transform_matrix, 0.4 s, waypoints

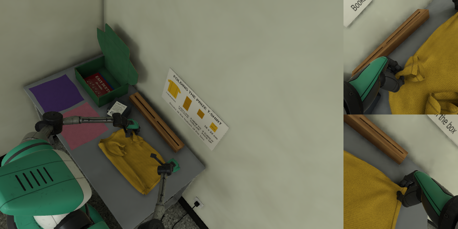R 623 -70 13, -3 7 -100, 100 8 -2, 8, tips 17 42 119, 20 62 123, 4 68 123, -13 69 122, -28 71 109. L 589 234 14, -5 -6 -100, -98 17 4, 5, tips 17 -45 118, 20 -62 123, 4 -68 123, -13 -70 122, -27 -72 110. Base. Camera 7 -356 1534, 48 30 -82, 74 -64 19
right matrix: -0.075 0.997 -0.030 0.623 0.995 0.077 0.068 -0.070 0.070 -0.025 -0.997 0.013; gripper: 0.008; thumb: 0.017 0.042 0.119; index: 0.020 0.062 0.123; middle: 0.004 0.068 0.123; ring: -0.013 0.069 0.122; little: -0.028 0.071 0.109
left matrix: -0.172 -0.984 -0.049 0.589 -0.983 0.175 -0.057 0.234 0.065 0.039 -0.997 0.014; gripper: 0.005; thumb: 0.017 -0.045 0.118; index: 0.020 -0.062 0.123; middle: 0.004 -0.068 0.123; ring: -0.013 -0.070 0.122; little: -0.027 -0.072 0.110
base: 0.000 0.000 0.000

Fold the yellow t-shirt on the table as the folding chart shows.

right matrix: -0.074 0.997 -0.035 0.615 0.995 0.076 0.069 -0.071 0.071 -0.030 -0.997 0.010; gripper: 0.001; thumb: 0.018 0.058 0.113; index: 0.020 0.050 0.120; middle: 0.004 0.059 0.122; ring: -0.013 0.061 0.121; little: -0.028 0.063 0.109
left matrix: -0.173 -0.984 -0.050 0.581 -0.983 0.176 -0.059 0.235 0.067 0.039 -0.997 0.011; gripper: 0.000; thumb: 0.018 -0.059 0.112; index: 0.021 -0.049 0.119; middle: 0.004 -0.057 0.122; ring: -0.013 -0.062 0.122; little: -0.027 -0.063 0.110
base: 0.000 0.001 0.000
